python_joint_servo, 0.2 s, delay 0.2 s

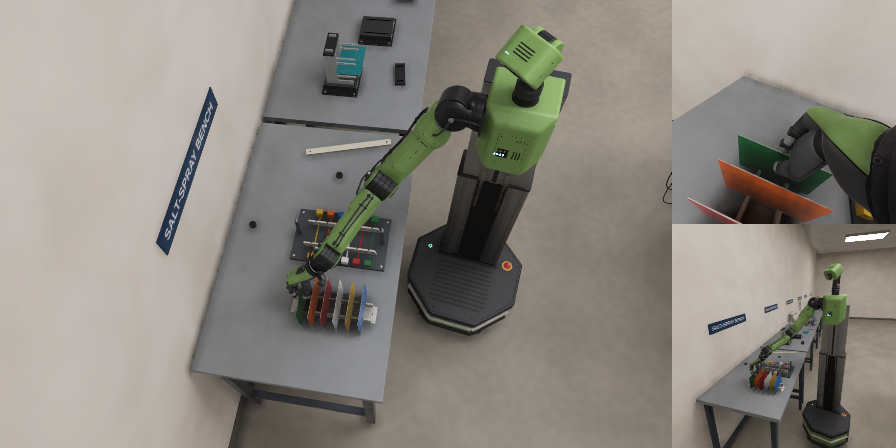R joints 22 31 51 -49 82, 549 -526 99, 31 11 -94, 17 -98 -5, 8, tips 15 35 124, 21 57 126, 4 58 126, -12 59 122. Torso joints 938. Base. Camera 1069 -81 1881, -40 -21 -89, -32 95 -8
arm.servo_j([0.378, 0.534, 0.891, -0.856, 1.428])
arm.gripper.move(0.008)
arm.move_thumb(0.015, 0.035, 0.124)
arm.move_index(0.021, 0.057, 0.126)
arm.move_middle(0.004, 0.058, 0.126)
arm.move_ring(-0.012, 0.059, 0.122)
torso.move(0.938)
base.move(0.000, 0.000, 0.000)

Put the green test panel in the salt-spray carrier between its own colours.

arm.servo_j([0.374, 0.532, 0.898, -0.860, 1.431])
arm.gripper.move(0.000)
arm.move_thumb(0.015, 0.043, 0.124)
arm.move_index(0.021, 0.050, 0.126)
arm.move_middle(0.004, 0.050, 0.126)
arm.move_ring(-0.012, 0.051, 0.122)
